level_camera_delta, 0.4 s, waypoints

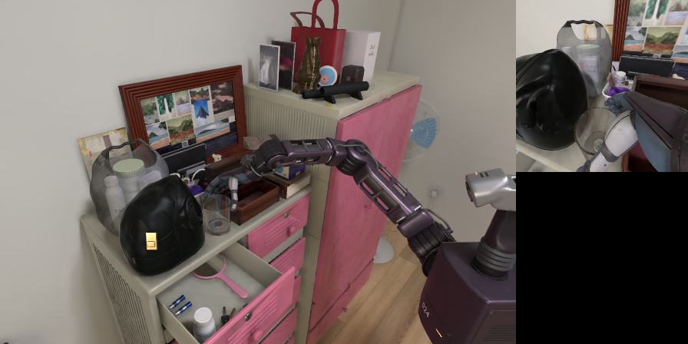R -103 494 715, -39 78 -49, -72 7 69, 81, tips 13 -17 99, 18 96 100, 3 96 102, -11 97 99, -24 94 81. Camera 1688, 1 49 87, 100 -1 0

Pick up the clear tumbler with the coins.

R494523501500500500500t500499500i500501499m500500500r500500499l500499500
